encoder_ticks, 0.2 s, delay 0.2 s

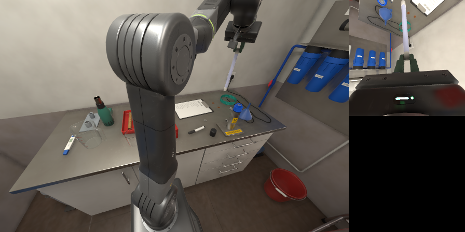R joints 47 16 51 1 66 0, 407 -471 508, 50 -53 -69, 73 68 1, 14. Torso joints 459. Base. Camera -88 -25 610, 74 -22 -64, -28 -96 0
2587,2226,2630,2055,2804,2049,14,459,0,0,2048

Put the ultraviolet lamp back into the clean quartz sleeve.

2672,2296,2622,2048,2743,2058,10,459,0,0,2048
